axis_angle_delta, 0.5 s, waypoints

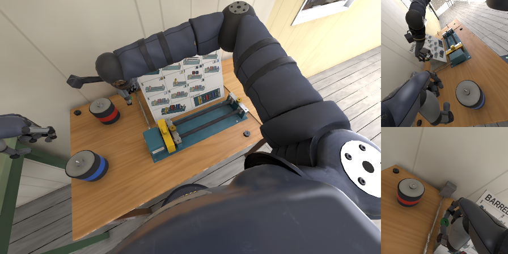R 556 40 998, -1 5 -100, 100 -6 -1, 9, tips 18 30 106, 18 63 108, 6 45 63, -10 43 56, -22 42 51. L 430 301 1041, 0 0 -100, -26 97 0, 21, tips 17 -22 106, 17 -73 107, 6 -43 74, -10 -40 66, -22 -39 59. Base. Camera 112 -29 1387, 47 -22 -85, -43 -90 0

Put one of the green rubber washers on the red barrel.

right position: 7.4 12.0 -2.1; rotation: 0.04 0.00 1.00 23.8; gripper: 0.0; thumb: 0.1 0.6 -0.2; index: 0.1 -0.6 -0.3; middle: 0.0 0.0 0.0; ring: 0.0 0.0 0.0; little: 0.0 0.0 0.0
left position: 0.0 0.0 0.0; gripper: 2.2; thumb: 0.0 0.1 0.0; index: 0.0 -0.1 0.0; middle: 0.0 0.0 0.0; ring: 0.0 0.0 0.0; little: 0.0 0.0 0.0
